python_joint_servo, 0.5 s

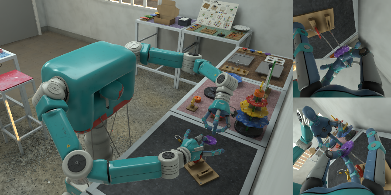R joints 63 37 -50 73 140 -38 105, 604 -19 176, 21 97 -11, -2 -11 -99, 0, tips 0 -5 122, 76 0 121, 0 8 122, -75 0 122. L joints 85 38 -61 64 -64 59 46, 619 33 194, 13 -75 -65, 98 18 -1, 14, tips 0 14 111, 96 0 109, 0 -14 111, -93 0 111. Torso joints 336. Base. Camera 796 -757 817, -45 72 -53, 84 55 3
right.servo_j([1.099, 0.643, -0.865, 1.273, 2.446, -0.670, 1.827])
right.gripper.move(0.000)
right.move_thumb(0.000, -0.005, 0.122)
right.move_index(0.076, 0.000, 0.121)
right.move_middle(0.000, 0.008, 0.122)
right.move_ring(-0.075, 0.000, 0.122)
left.servo_j([1.485, 0.659, -1.067, 1.115, -1.114, 1.035, 0.796])
left.gripper.move(0.014)
left.move_thumb(0.000, 0.014, 0.111)
left.move_index(0.096, 0.000, 0.109)
left.move_middle(0.000, -0.014, 0.111)
left.move_ring(-0.093, 0.000, 0.111)
torso.move(0.336)
base.move(0.000, 0.000, 0.000)

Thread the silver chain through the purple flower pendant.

right.servo_j([1.098, 0.644, -0.865, 1.274, 2.446, -0.670, 1.827])
right.move_thumb(0.000, 0.009, 0.113)
right.move_middle(0.000, -0.012, 0.108)
left.servo_j([1.213, 0.585, -0.879, 1.075, -0.961, 0.935, 0.422])
left.move_ring(-0.095, 0.000, 0.110)
